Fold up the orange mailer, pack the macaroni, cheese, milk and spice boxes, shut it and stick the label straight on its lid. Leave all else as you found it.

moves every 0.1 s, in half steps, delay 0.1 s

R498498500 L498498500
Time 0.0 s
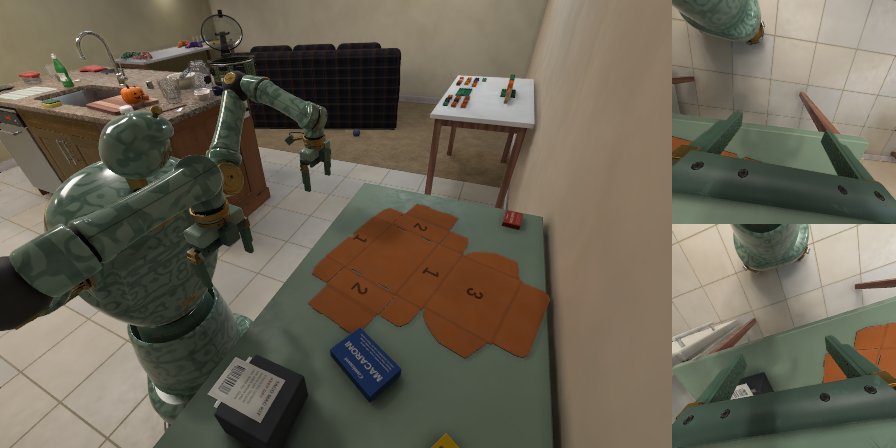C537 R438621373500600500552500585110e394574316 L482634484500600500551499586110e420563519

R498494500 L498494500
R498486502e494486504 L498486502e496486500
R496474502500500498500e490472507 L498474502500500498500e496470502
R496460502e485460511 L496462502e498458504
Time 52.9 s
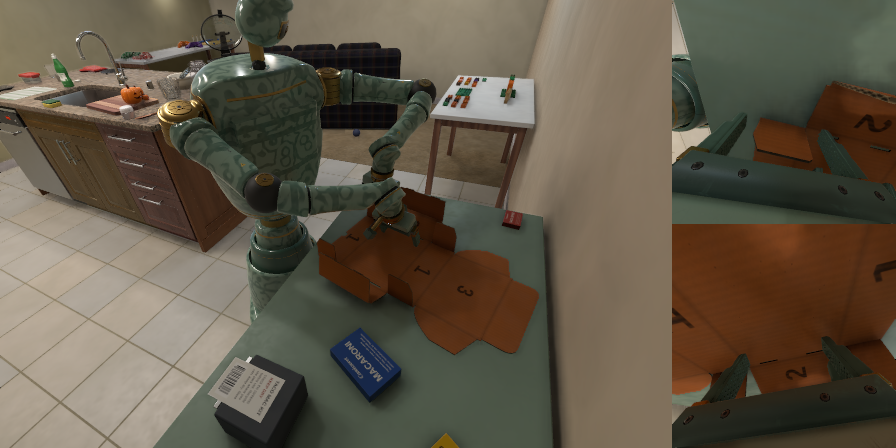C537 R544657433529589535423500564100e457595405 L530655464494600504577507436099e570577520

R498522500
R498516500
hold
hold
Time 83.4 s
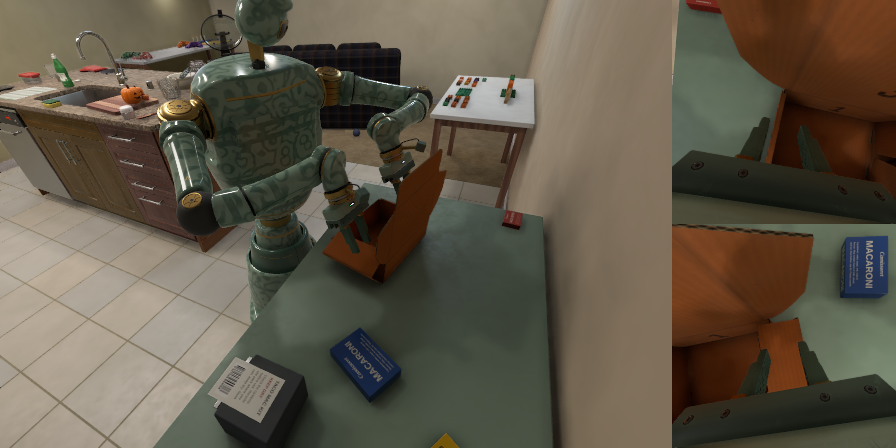C537 R513631397533591474438500421040e428592383 L552633447535589473439500421040e569583525

hold
R498498502
hold
hold
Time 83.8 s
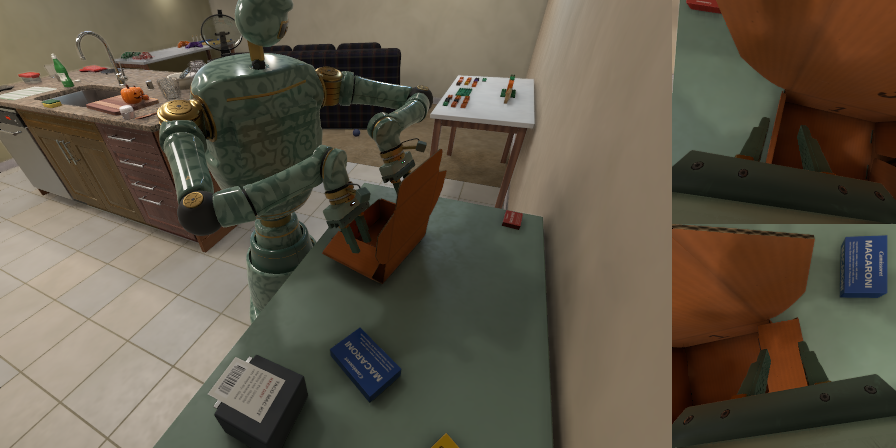C537 R513631397533591474438500421040e429592383 L552633447535590473439500421040e569583525

hold
R498500500
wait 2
R500500496518498497530 L516534499494502492494
R499502490538498494540 L530570498487502485488
R501506486546498491540 L524592499491502486500
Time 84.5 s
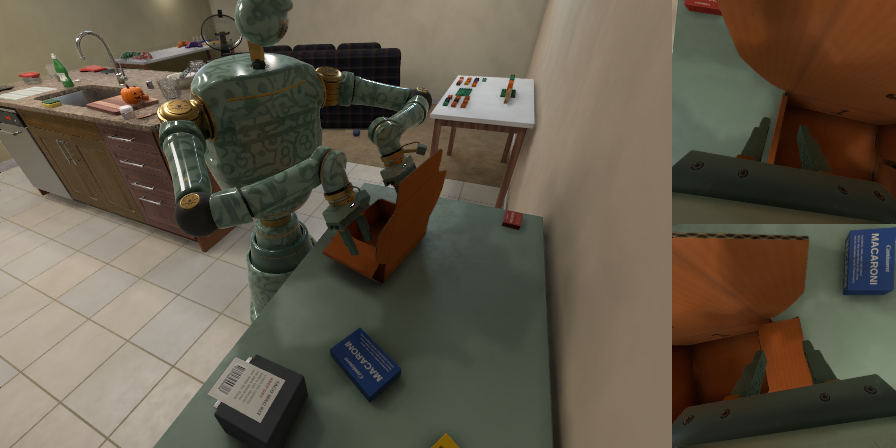C537 R513632396536593490439515422091e425593382 L556643447541586468438500422028e568588527

R501512488546498491530 L510594499496502494490
R502534494542496494500 L502576500
R500550498534496494500 L500548502500500500482
R500538500520498495500 L500524500
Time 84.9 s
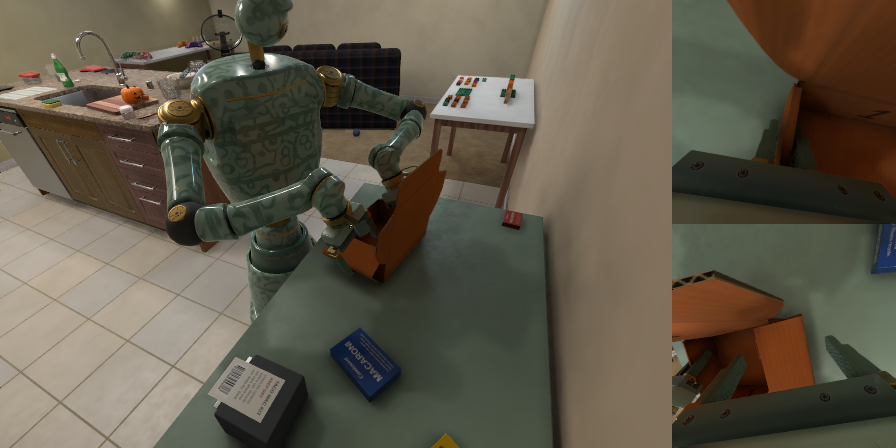C537 R513639394541590517443539428110e419600383 L556655447542585467438501422009e566595528

L500520502500500500500
hold
R502500500
hold
hold
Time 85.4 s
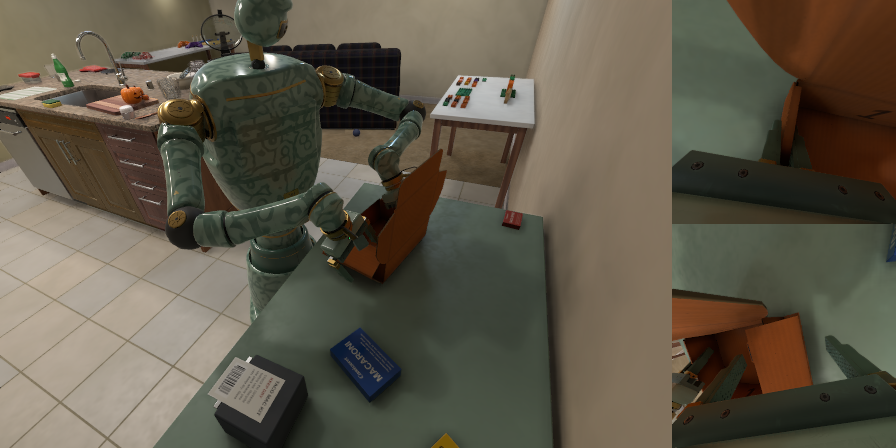C537 R513640394541589518443540429110e419602383 L556655447542585467438500422009e566596528

hold
hold
hold
R504500498
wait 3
R517504515506498498500
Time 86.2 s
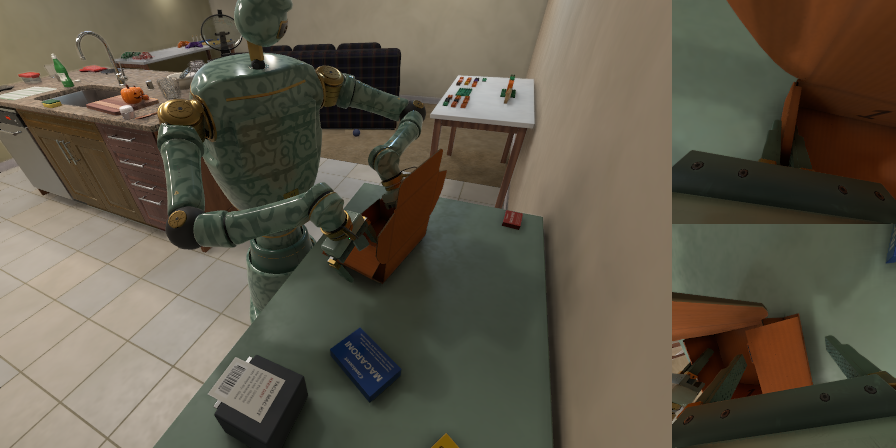C537 R513640394541589518443541429110e419602383 L556655447542585467438500422009e566596528

R532506530512498493500
R532492532511504483500
R523476525507510476500
R517474521504512472500
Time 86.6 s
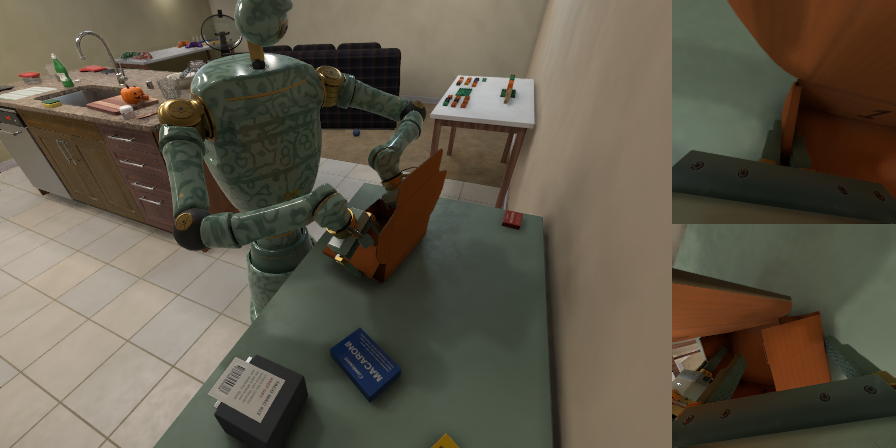C537 R519638400551583522446551433110e419605385 L556655447542585467438500422009e566596528

R519480521502514472487
R519490521497514476500
R515502519491512482476
R509518510482508495500
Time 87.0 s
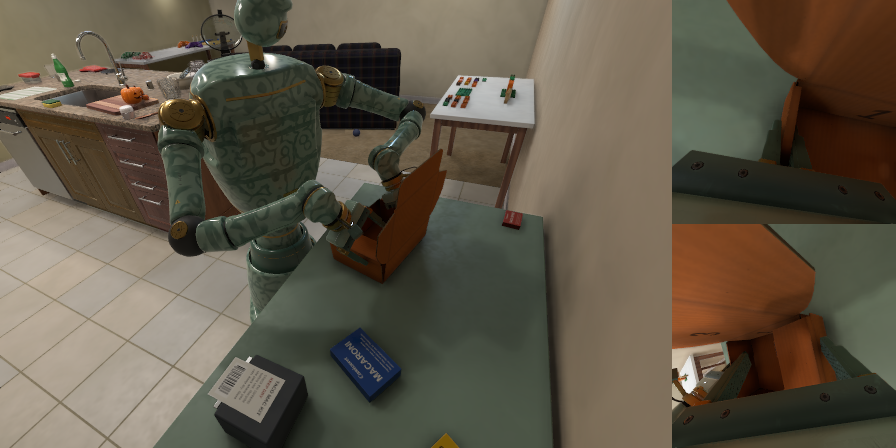C537 R522636404567573513449558436081e415611388 L556655447542585467438500422009e566596528

R502534500473506510486
R500540496469504516500
R500540500469502518489 L498520502
R500534496469502520500
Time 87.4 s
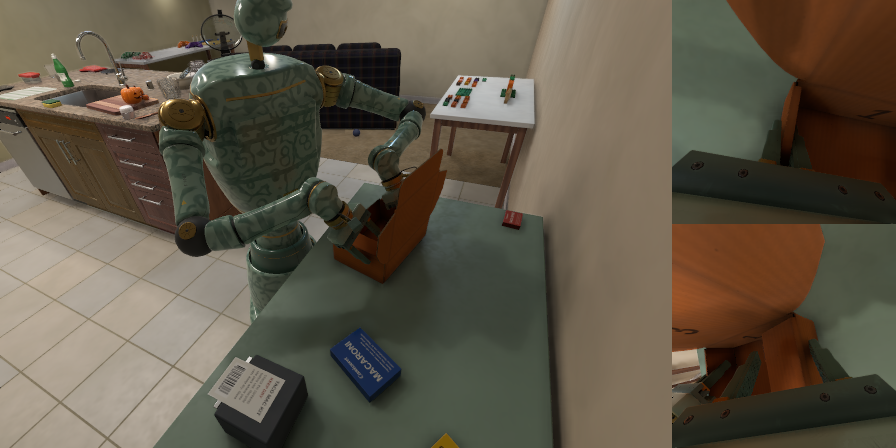C537 R521642403560580495443538427057e419612389 L557655447543584467438501422009e566596528

R500530498469502520490e537502516
R498524492469502522500
R496526494471500524490
R491528488477500519490
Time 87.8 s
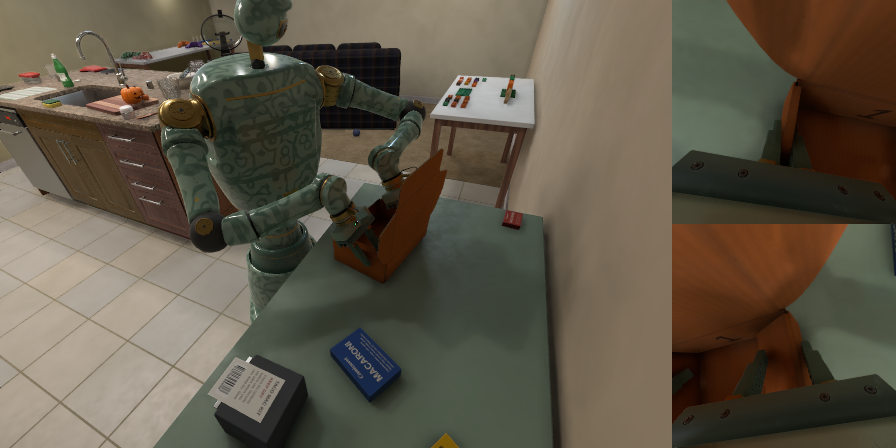C537 R520647402547585475438511423038e427611392 L557655447543584467438501421009e566596528

R491528486483498515482
R489520483485500515500
R491516486485500515492
R493516488489500511493
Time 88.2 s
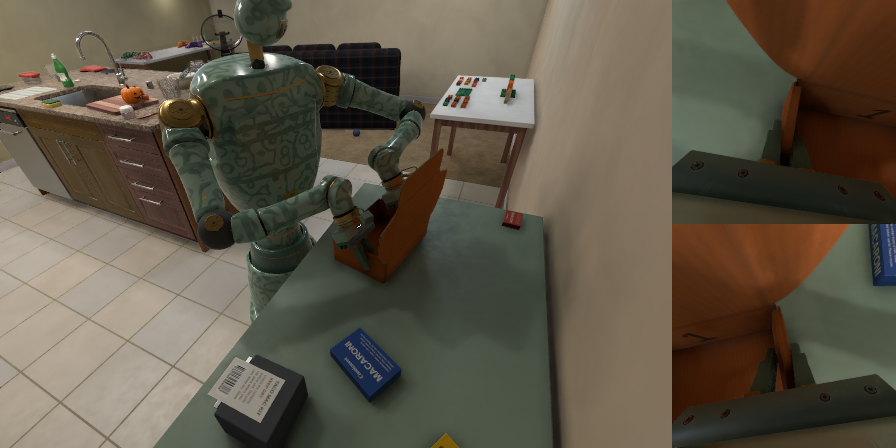C537 R518652399538586464438495422013e430611393 L557655447543584467438501421009e566596528

R498522494494500506494
R498520496498500502486
R498518498
R498520496
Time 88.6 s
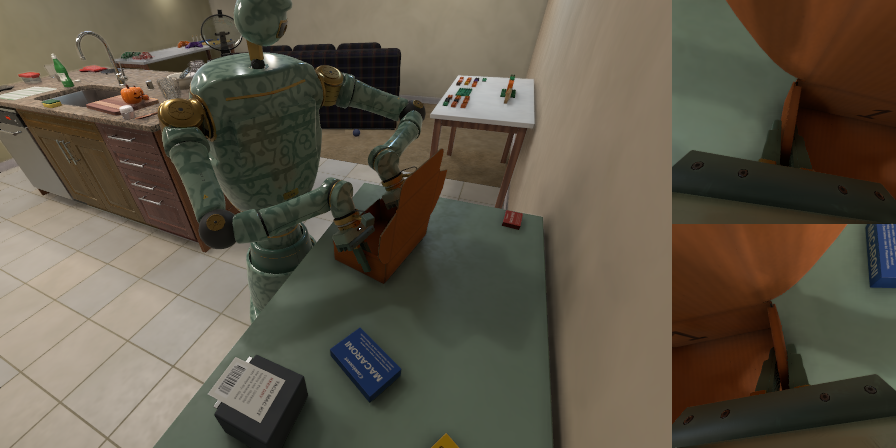C537 R518653399539585465439496421010e430611393 L557655447543584467438501421009e566595528

hold
hold
hold
hold
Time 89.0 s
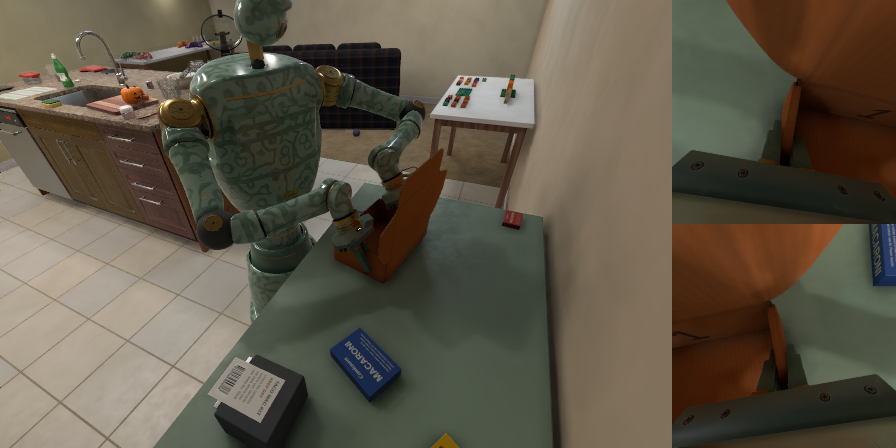C537 R518653399539585466439497421009e429611393 L557655447543584467438501421009e566596528

R498524496490502509506
R498528496
R498528496492502506506
R498528496
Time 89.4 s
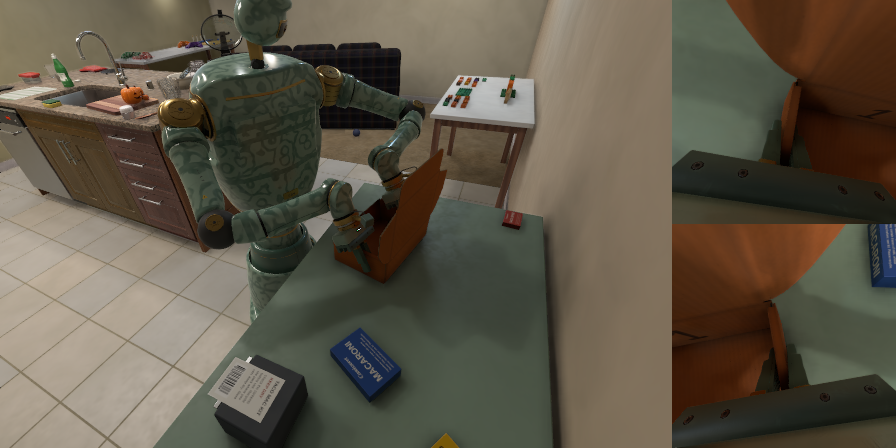C537 R518654399538585465439495421011e430611393 L557655447543584467438501421009e566596528

R498526496494502506506
hold
hold
hold
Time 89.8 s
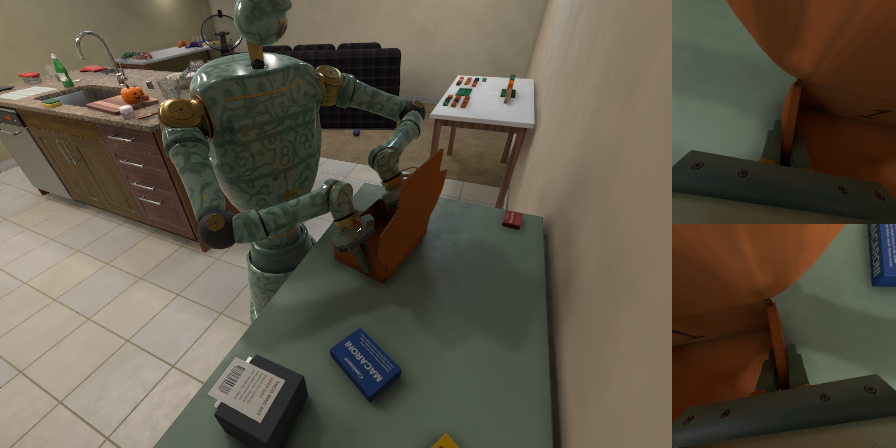C537 R518654399538586464439494421012e430611393 L557655447543584467438501421009e566596528

hold
hold
R498526496
R498530496
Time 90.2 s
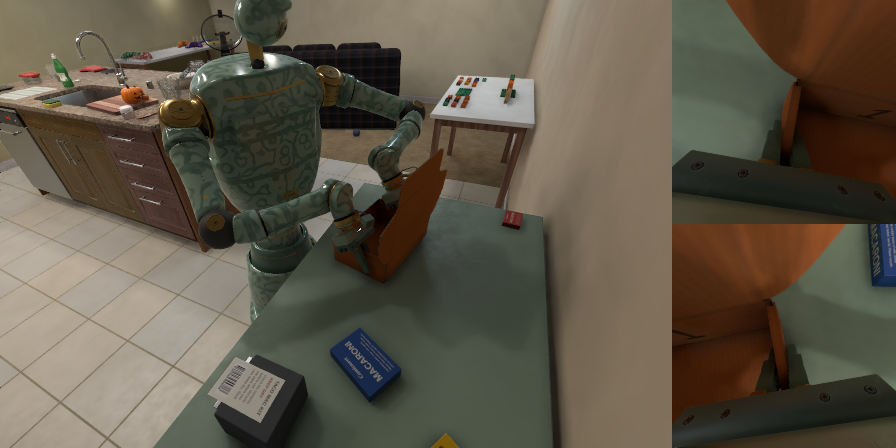C537 R518654399537586464439494421012e430611393 L557655447543584467438501421009e566596528

hold
R500528496494502502506
hold
hold
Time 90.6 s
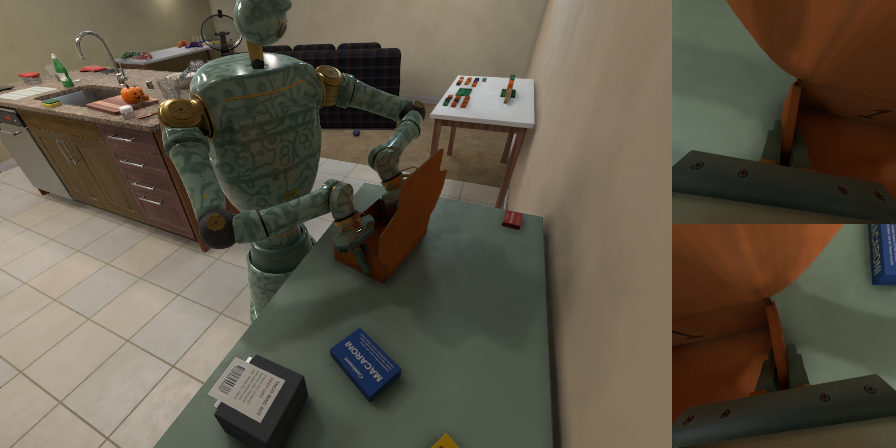C537 R518655399537586465439494421012e430611393 L557655447543584467438501421009e566596528

hold
hold
R500530496494502502514
R500534496
hold
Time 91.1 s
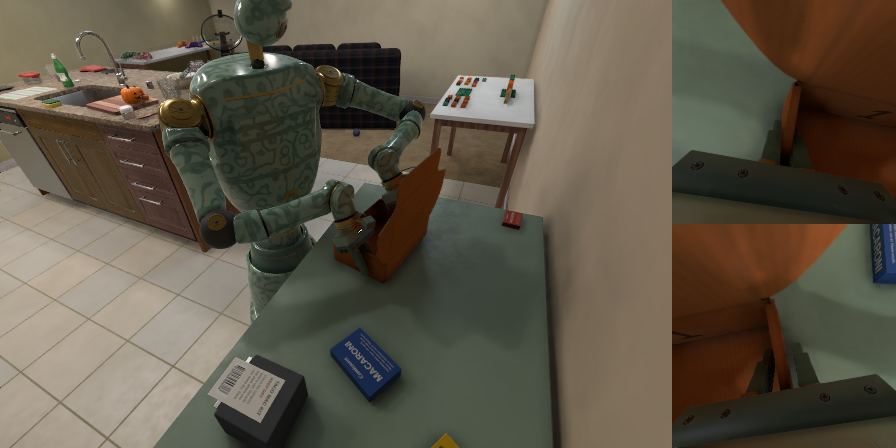C537 R518656399534587465439493421026e431611394 L557655447543584467438501421009e566596528

hold
hold
R504530494
R504534494
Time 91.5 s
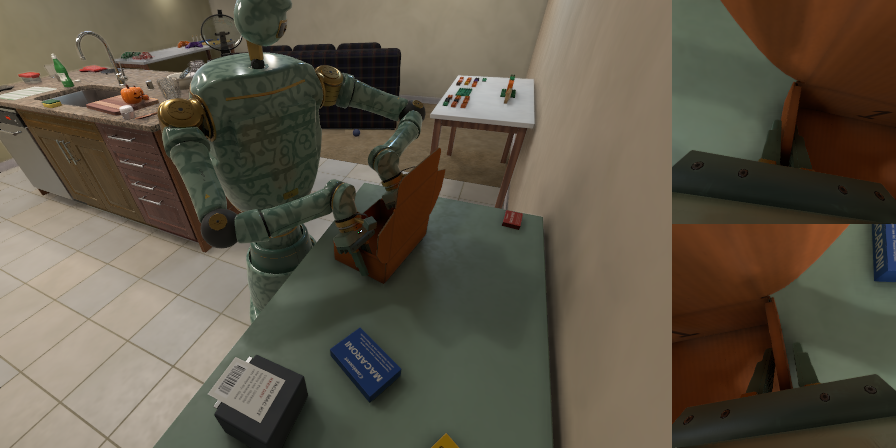C537 R518656399534588466439493421026e431611394 L557655447543584467438501421009e566596528

hold
R504504498500500500500 L504504498500500500500
hold
R506500494
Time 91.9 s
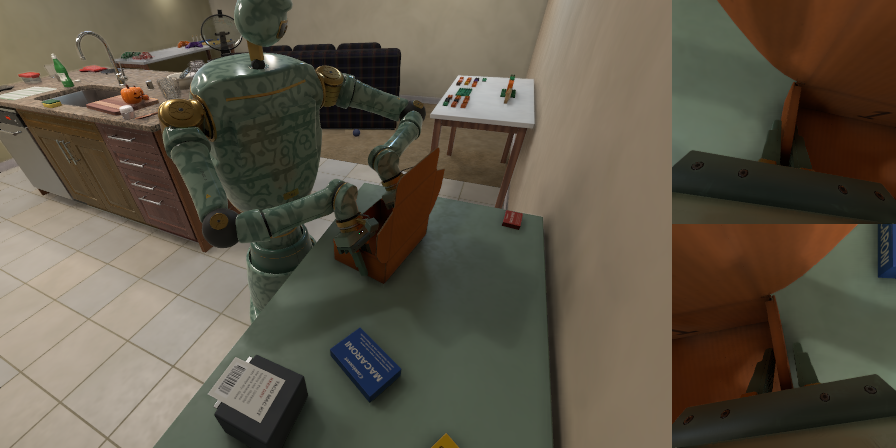C537 R518656399531589468440493421026e432611394 L557655447543584467438501421009e566596528

hold
hold
L500504502502500500513
L498506504506500498500
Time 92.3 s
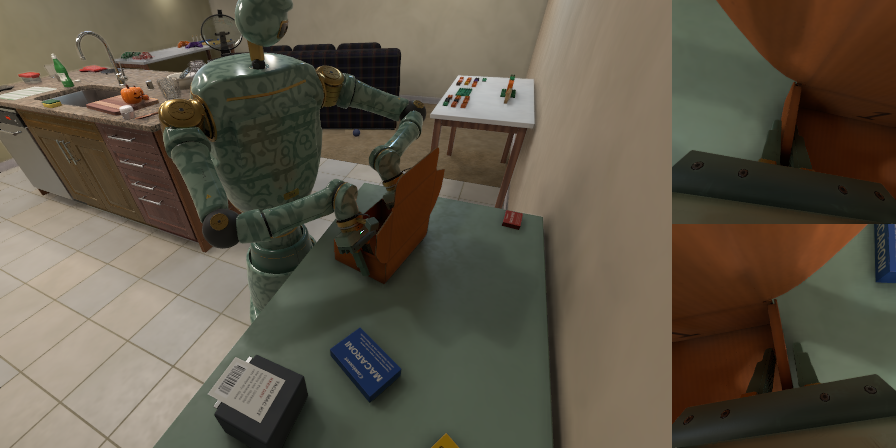C537 R518656399533588467439493421026e432611394 L557655447542585468438501421022e566595528

L498512504510500495504
L496524506512498495500
L496534508510498495500
L496532506
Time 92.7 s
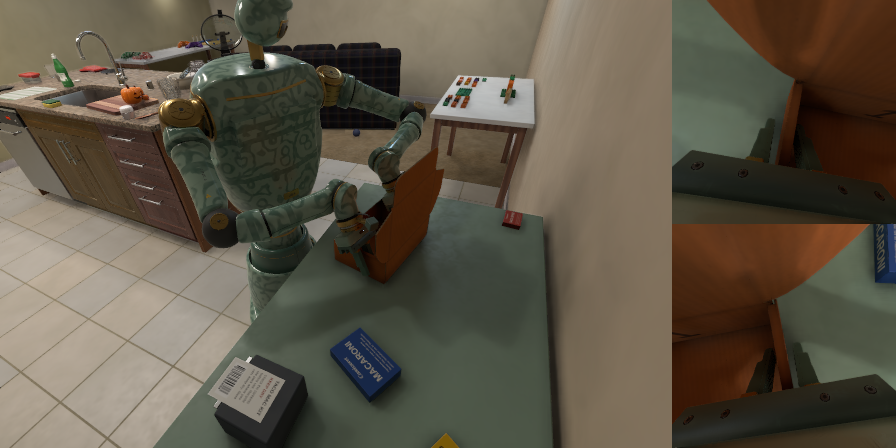C537 R518655399533588466439493421026e432611394 L557656448543586474438507422026e566596526

L496528504502498496500
hold
hold
L500528500
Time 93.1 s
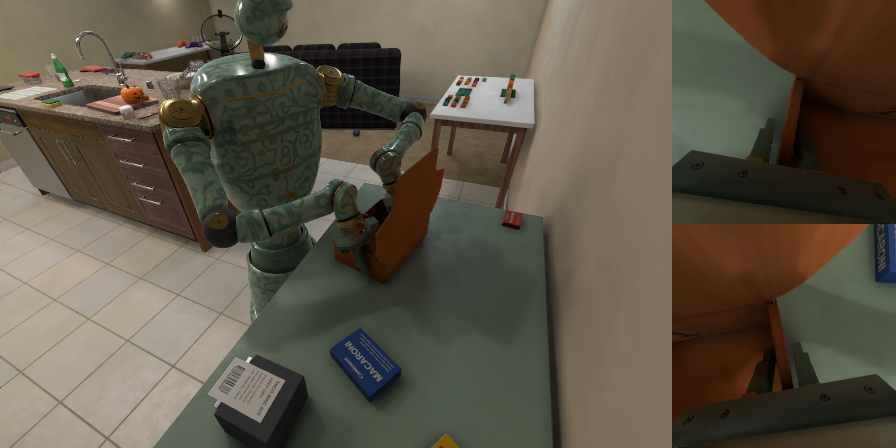C537 R518656399533588467439493421026e432611394 L557657448541588476438508422026e566596525

L500532500
L500532500495498488500
hold
hold
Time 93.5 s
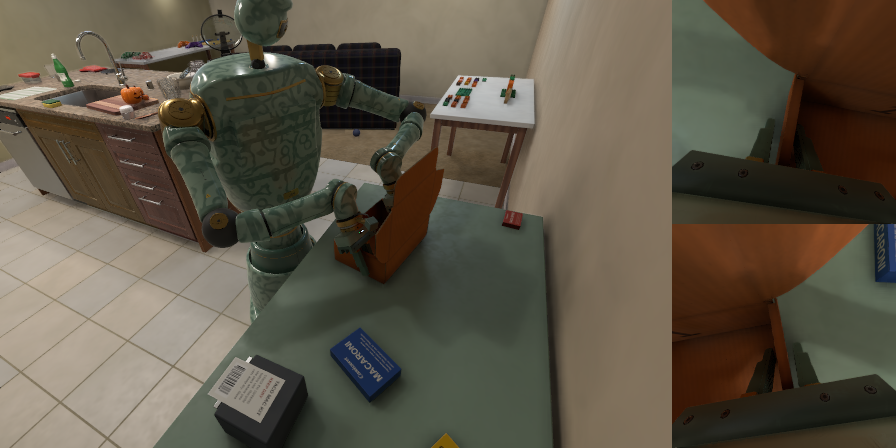C537 R518656399533588467439493421026e432611394 L556658448539589476437507423026e566596525

R502494498501502488508 L502504498488496493508
R504480500503502480510 L502476496480496497510
R490458505503502486500 L496448504484498497500
R477436513504500496500 L483432517496500498500
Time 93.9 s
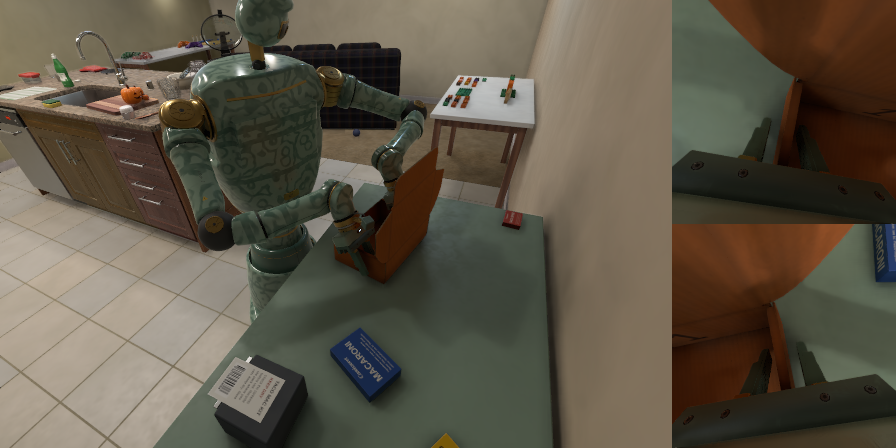C537 R517649400540586468438500422036e428611392 L555650448537588470438500422036e567594529

R471430518504500504500 L477430523502500502500
R471432518506500508504 L477432523504500504504
R473432518507500510500 L475432523506500506500
R473436518504500508500 L477436523506498506500
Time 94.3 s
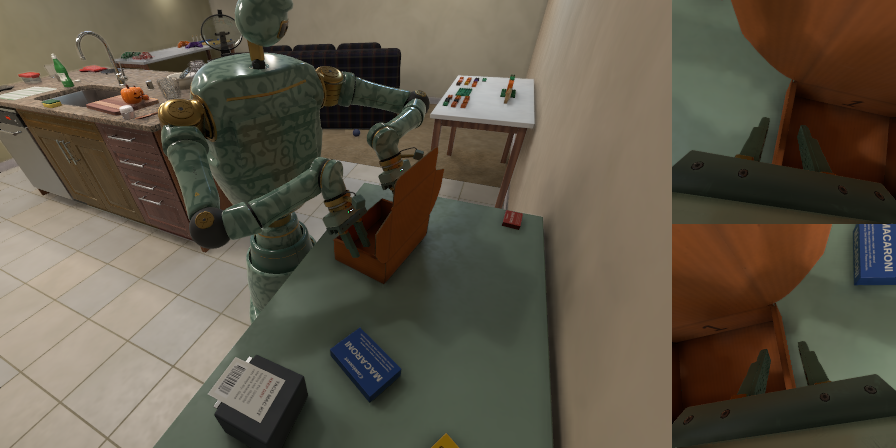C537 R511635404536589472438500421040e428604388 L550636453535590473438500422040e569586530

R481458511 L485460515504500504500
R492484504502500504500
hold
L500500500
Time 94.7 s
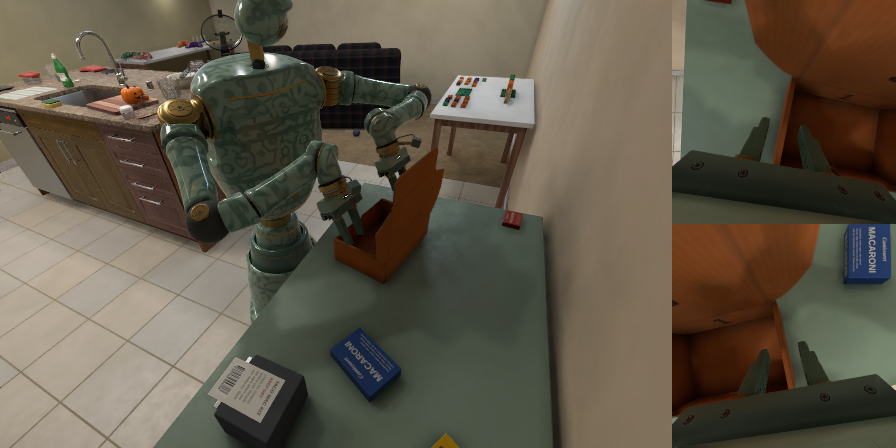C537 R509632405534590473438500422040e429600386 L549633454533591474438501422040e569583530

hold
hold
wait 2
R498500502
L498500500
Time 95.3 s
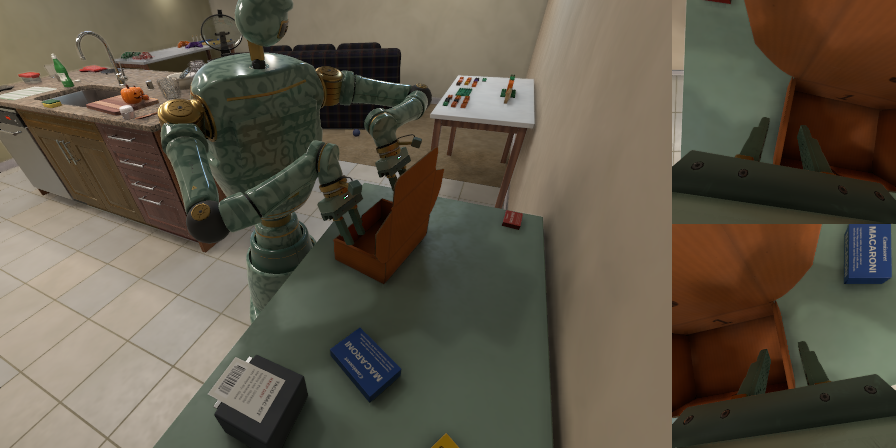C537 R509631405534590473438500422040e429600386 L549632455533591474438501422040e569583530

hold
R498500500
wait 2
R457498490504526502524 L537498524
R415496479508552504540 L575496546
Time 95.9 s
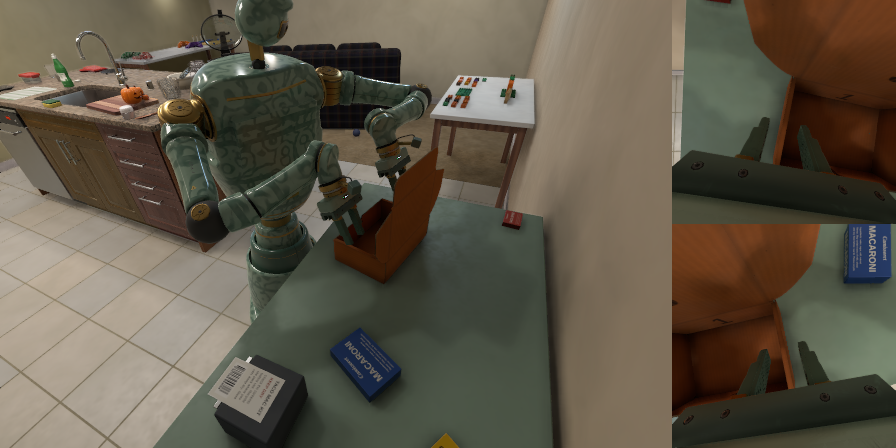C537 R508632405533590473436500423040e427599385 L549633455533591474438501422040e569582533

R396496474510562505536 L591494557500498500500
R394496474510564505530 L591496555
R394496474510564507500 L591496553500500500500
R403496478510558507500 L585496549
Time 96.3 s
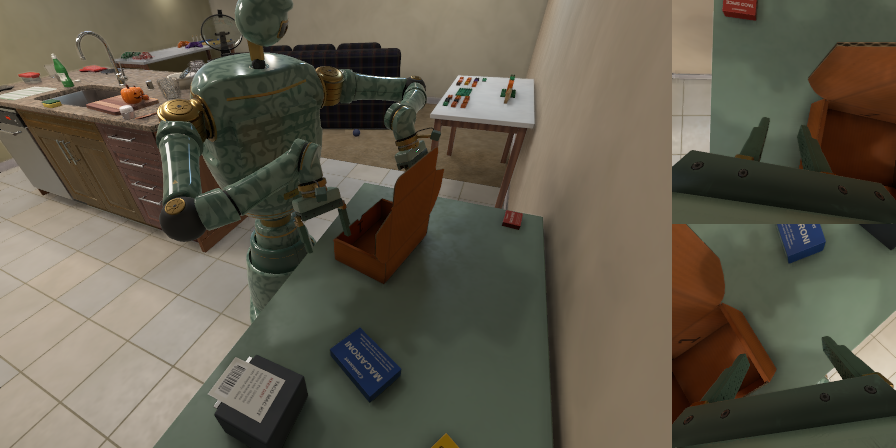C537 R487631400517593468409503458110e415589378 L569632466533591475438501421040e567579553

R437498486506538506500 L554496533
hold
R496500498
hold
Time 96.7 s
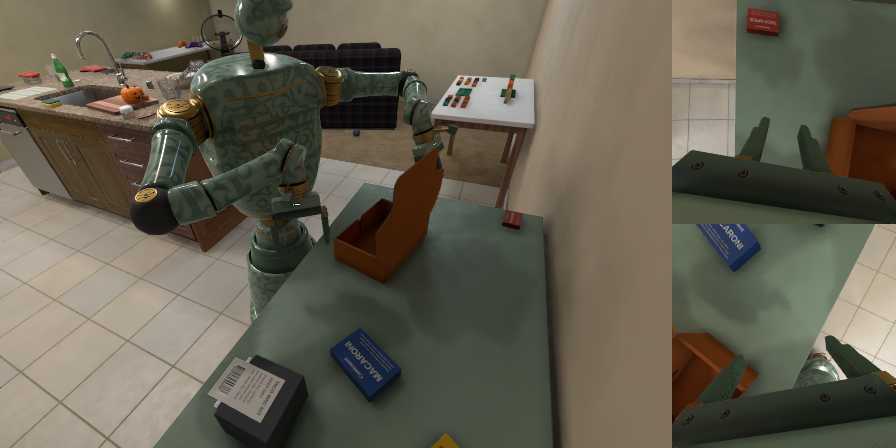C537 R476631397508595469402501479110e411585376 L579631472533591474438501422040e565577558

hold
hold
L498498500
hold
hold
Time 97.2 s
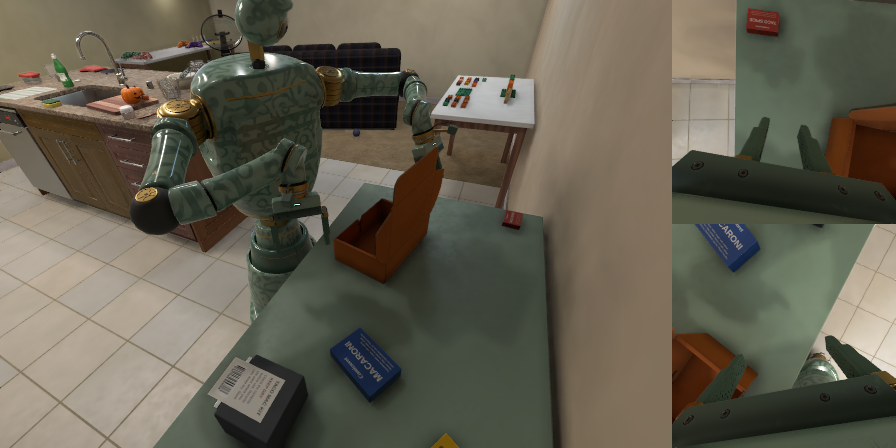C537 R476630397507595469402501479110e411585376 L578631472533591475438501422040e565577558

hold
B501498504
B503491517
B505481534
B508472550
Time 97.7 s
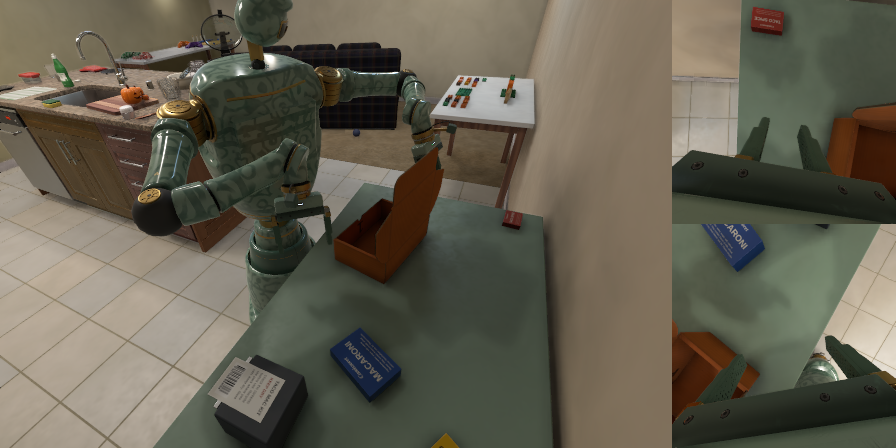C537 R480630396509595470404501473110e415585372 L577631477535591477444501417040e560577561

B511466560
B512464565
B511465564
B509469556
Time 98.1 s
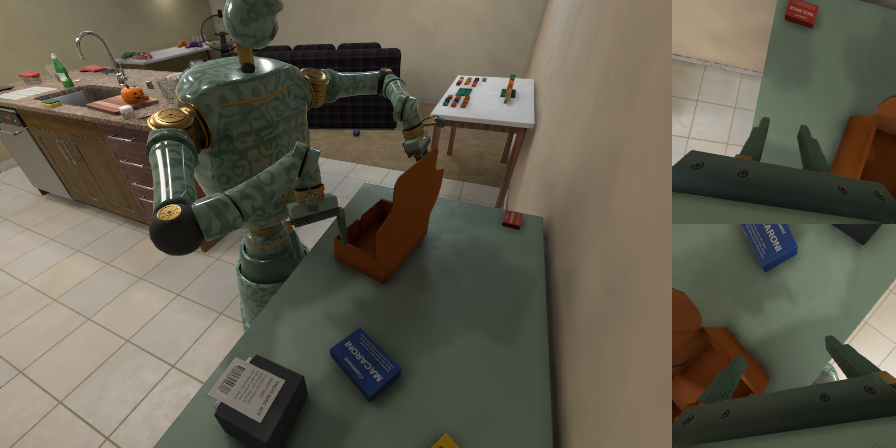C537 R491631393514595472410501457110e432585357 L573631489538591483458501409040e540577570

B507476544
B505485527
hold
hold
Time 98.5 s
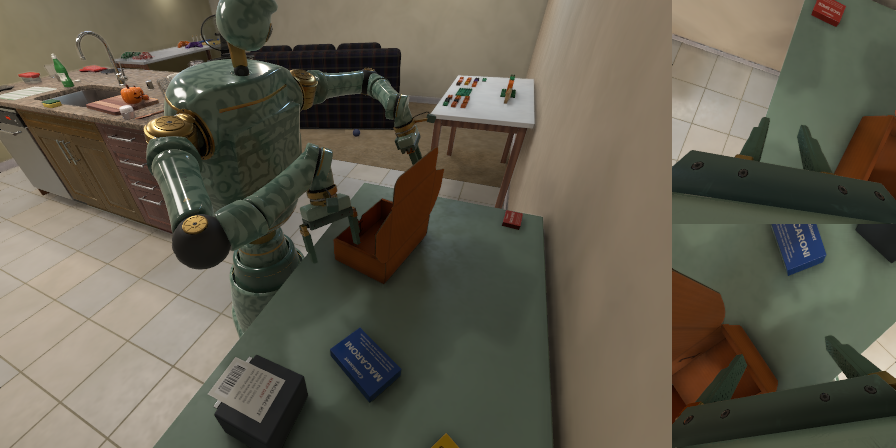C537 R497631392517595473414501449110e442585351 L570631495540591487466501406040e530577573

hold
hold
hold
hold
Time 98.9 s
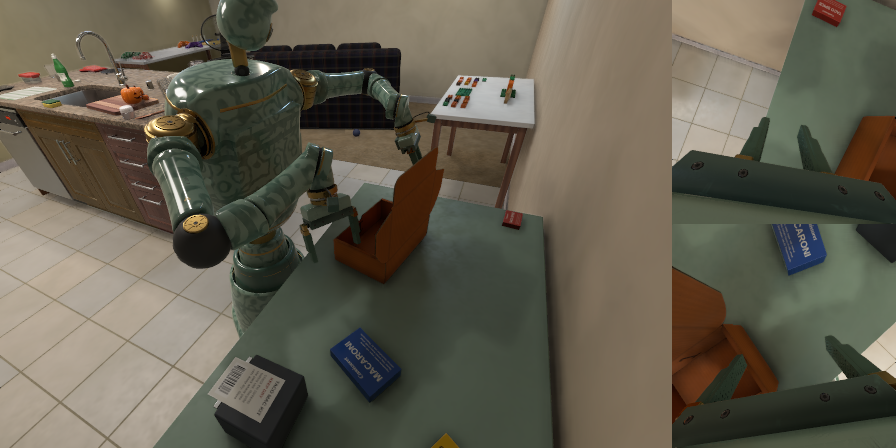C537 R497631392517595473414501449110e441585351 L570631495540591486466501406040e530577573

hold
R479498487504528502500
R462496474508556502500
R456494469510566501500
R460496468510566501500
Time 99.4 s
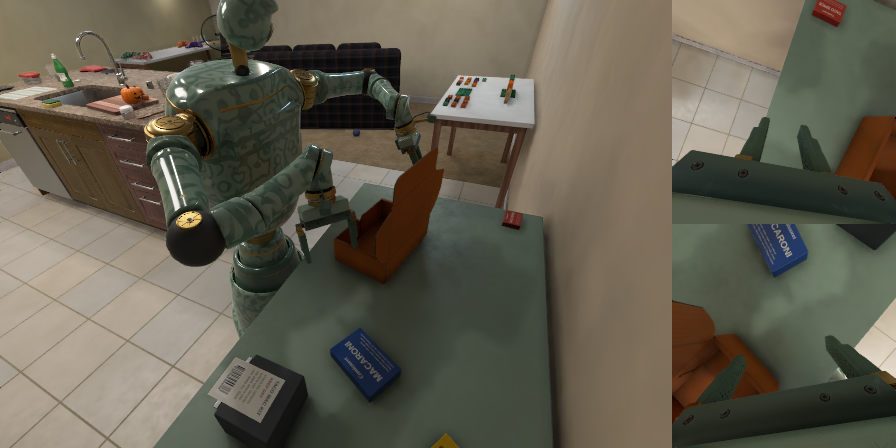C537 R490630388507596474402502480110e438580349 L570631495540591486466501406040e530577573

R472496466510566499500
R484498463508566496500
R500498460508566492500
R512500457505564490500e480500493
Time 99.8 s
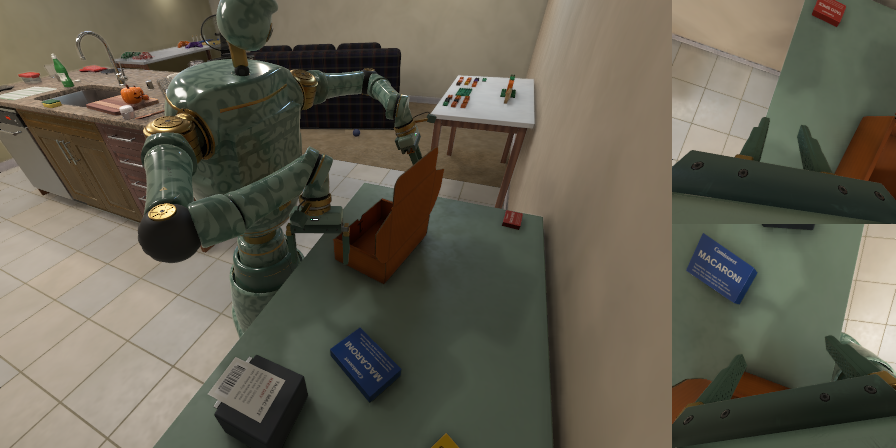C537 R487630381499598479403504523110e431575346 L570631495540591486466501406040e530577573

R520500457503564488500
R522502457503564486500
R523502455503566486500
R523500455503566486500
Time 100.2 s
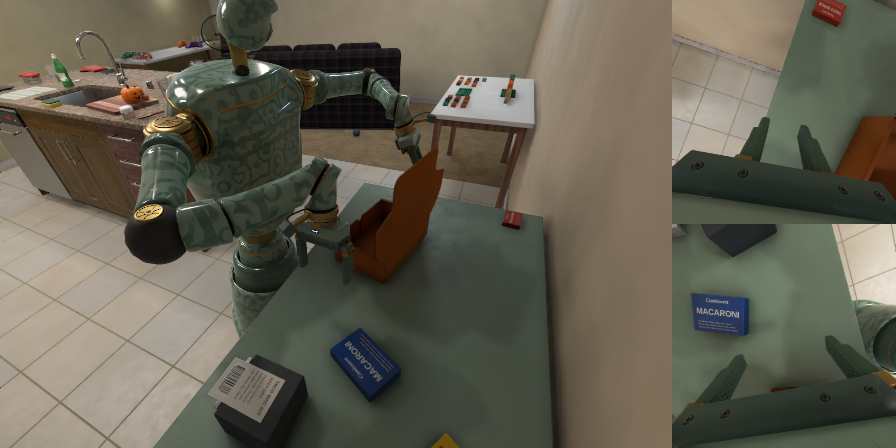C537 R491630371499599483426511566110e428575345 L570631495540591486466501406040e530577573

R523500455503564486500
R524500457503564486500
R524500457503564486500
R523500455503564486500
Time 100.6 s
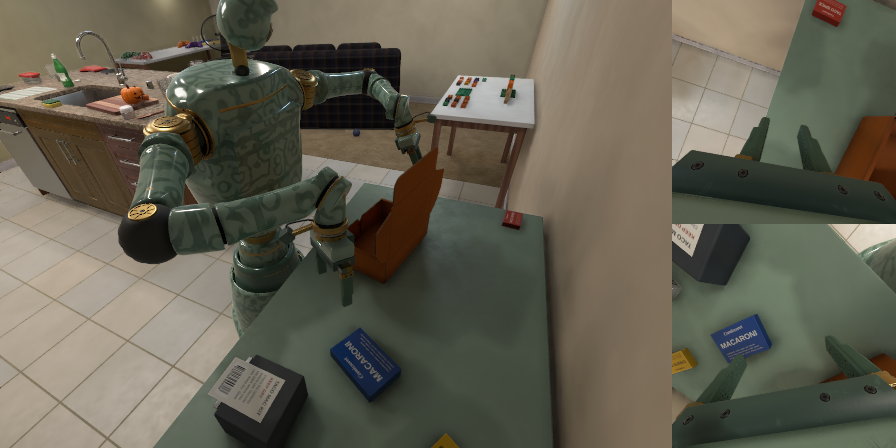C537 R497630361501599486473514595110e427575344 L570631495540591486466501406040e530577573

R523500455503564486500
R523500455503564486500
R523500455503566486500
R523500455503564486500
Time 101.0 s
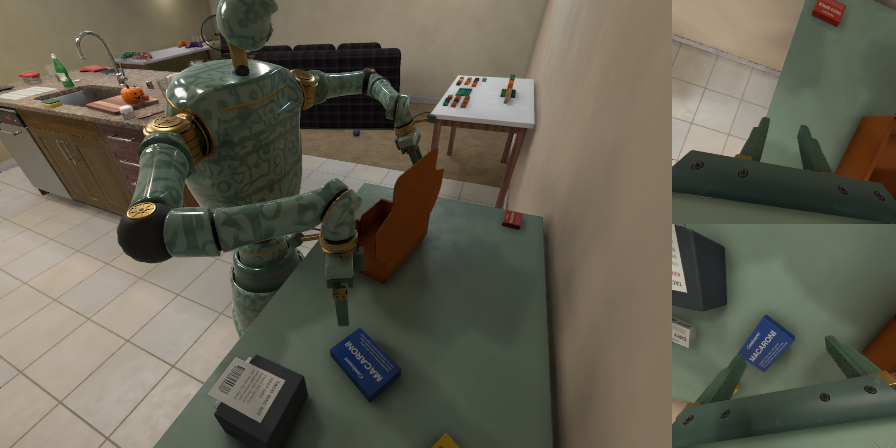C537 R501630352505599488516511598110e428574345 L570631495540591486466501406040e530577573

R523500455501564486500
R523502455501566486500
R523510455503566486500
R522526457503560488500
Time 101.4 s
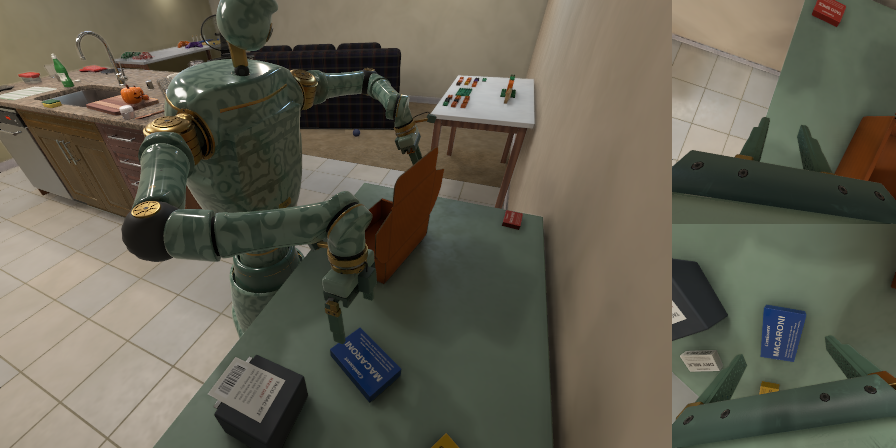C537 R507631342508599487562505578110e430574345 L570631495540591486466501406040e530577573

R514558471502540492500
R507584486500520494500
R500572496
R498540502
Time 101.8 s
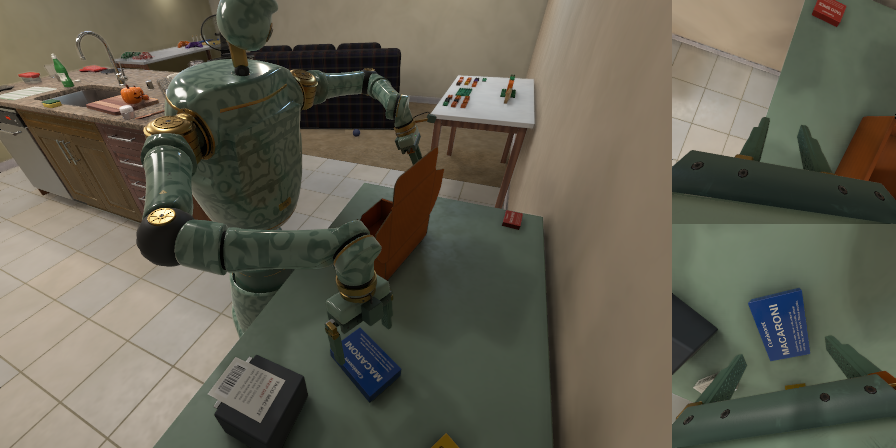C537 R510644336510599486581500559110e432581347 L570631495540591486466501406040e530577573

R498516502
hold
hold
hold
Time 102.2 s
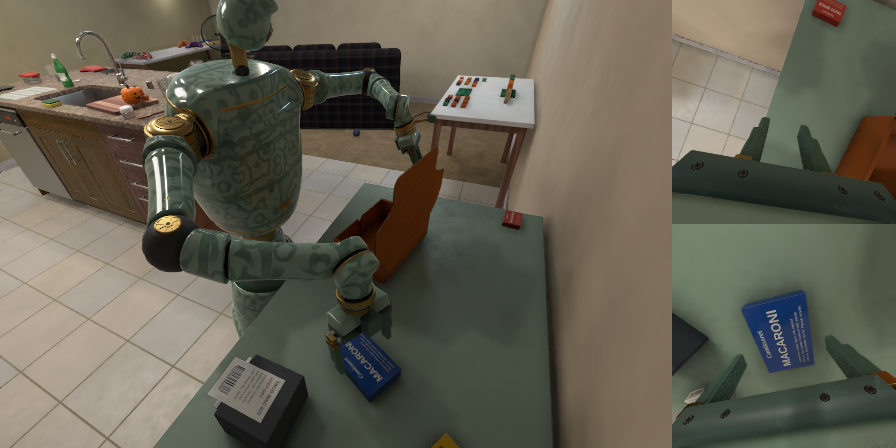C537 R510648336511598486580500560110e432582347 L570631495540591486466501406040e530577573

R500532502
R500560502500498500495
R500556500
R500532500500500500479
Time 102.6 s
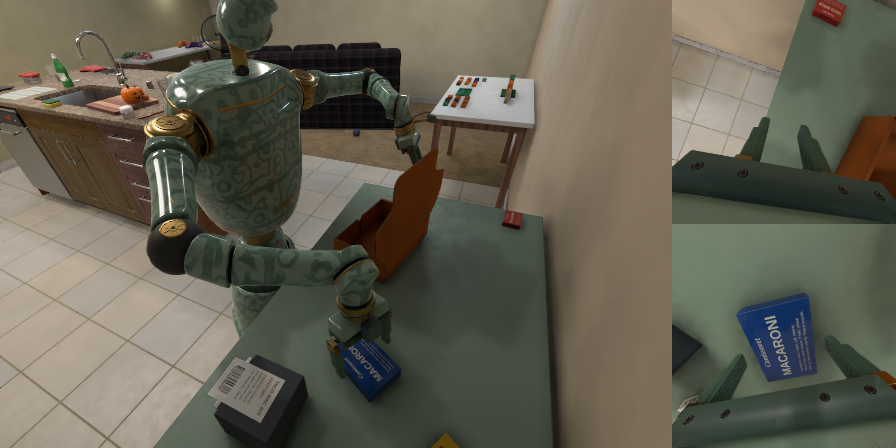C537 R510656336510598486580500560105e433587348 L570631495540591486466501406040e530577573

R498514502
R498508500
hold
hold
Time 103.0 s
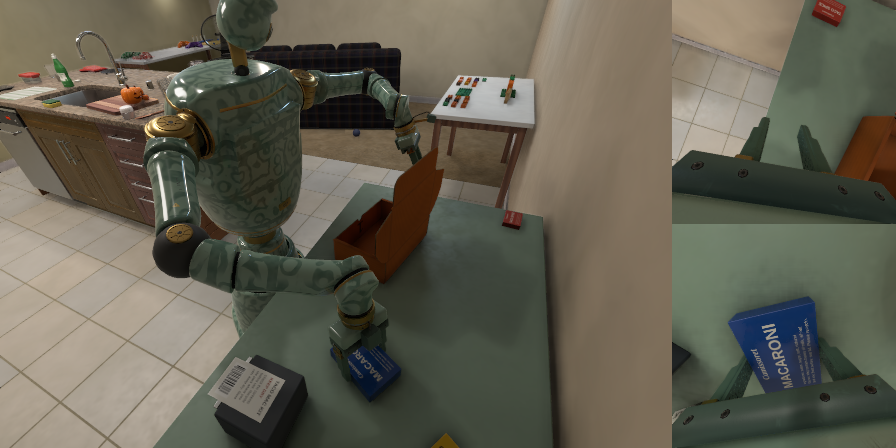C537 R510659336510598486580500560085e434588349 L570631496540591486466501406040e530577573

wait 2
R500498500500500500497
R500494500
R500480500
R498458500
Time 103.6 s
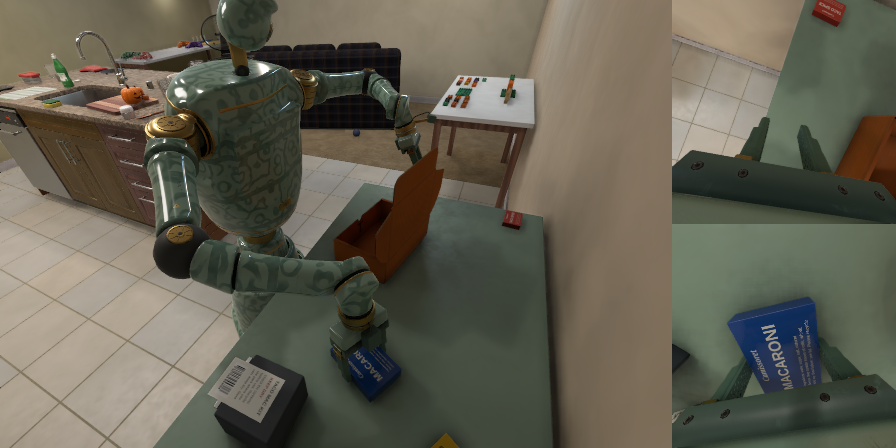C537 R510656336510599486580500560084e433587348 L570631495540591486466501406040e530577573

R498428500
R500404502
R496394508
R491398521
